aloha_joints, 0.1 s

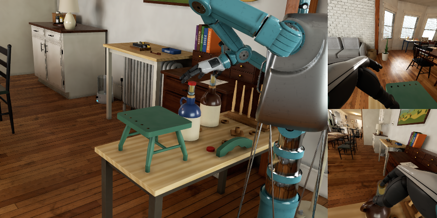R joints 15 30 4 103 19 -68 63, 547 -395 327, 41 36 -84, 66 -75 0, 20, tips 15 22 124, 15 71 125, 6 44 74. L joints 121 13 -136 144 60 -104 -135, 397 197 439, 71 -9 -70, -18 -98 -6, 96, tips 15 12 123, 21 -106 124, 4 -106 125. Torso joints 381. Base. Camera -229 1414 763, 50 -80 -33, -84 -54 5
[2.108, 0.229, -2.368, 2.505, 1.042, -1.808, -2.365, 1.00, 0.015, 0.012, 0.123, 0.021, -0.106, 0.124, 0.004, -0.106, 0.125, 0.267, 0.528, 0.071, 1.796, 0.326, -1.187, 1.105, 0.21, 0.015, 0.022, 0.124, 0.015, 0.071, 0.125, 0.006, 0.044, 0.074, 0.381, 0.000, 0.000, 0.000]

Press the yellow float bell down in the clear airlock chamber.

[2.108, 0.228, -2.367, 2.501, 1.043, -1.806, -2.368, 1.00, 0.015, 0.012, 0.123, 0.021, -0.106, 0.124, 0.004, -0.106, 0.125, 0.267, 0.527, 0.071, 1.774, 0.331, -1.171, 1.097, 0.21, 0.015, 0.022, 0.124, 0.015, 0.071, 0.125, 0.007, 0.044, 0.074, 0.381, 0.000, 0.000, 0.000]
